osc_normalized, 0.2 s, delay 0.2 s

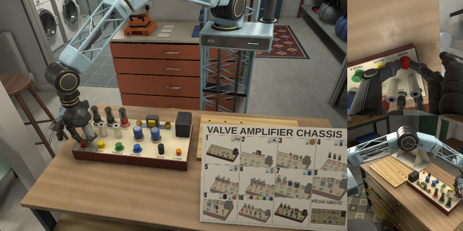R 844 -421 81, 0 -5 -100, -18 -98 5, 17, tips 0 -21 174, 30 95 176, 0 20 177, -30 95 177. Base. Camera 1363 160 708, -74 -29 -61, -33 94 -5

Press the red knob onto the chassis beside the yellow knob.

[-0.002, -0.004, -0.027, 0.000, 0.000, 0.000, 0.98, 0.000, 0.000, 0.000, 0.000, 0.000, 0.000, 0.000, 0.000, 0.000, 0.000, 0.000, 0.000, 0.000, 0.000, 0.000]
